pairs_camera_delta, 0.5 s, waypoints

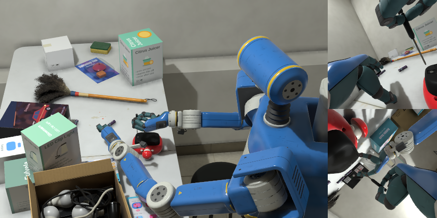R -112 29 1959, -78 -36 51, -63 46 -63, 0, tips 18 36 106, 19 54 107, 7 45 66. L -213 118 2018, -14 22 97, 60 80 -9, 85, tips 15 3 124, 21 -97 125, 4 -97 125. Base. Camera 1363, 0 -80 -60

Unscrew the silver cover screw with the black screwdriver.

R: position x=+3 y=+8 z=+5 rotation rx=+0.4 ry=-0.4 rz=+0.1 grip=+1 thumb thumb_x=+0 thumb_y=+3 thumb_z=-1 index index_x=+0 index_y=-2 index_z=-1 middle middle_x=+0 middle_y=-1 middle_z=+1 | L: position x=+0 y=+0 z=+0 rotation rx=+0.1 ry=+0.5 rz=+0.0 grip=-1 thumb thumb_x=+0 thumb_y=+0 thumb_z=+0 index index_x=+0 index_y=-1 index_z=+0 middle middle_x=+0 middle_y=+0 middle_z=+0 | base forward=+0 left=+0 turn_left=+0.0
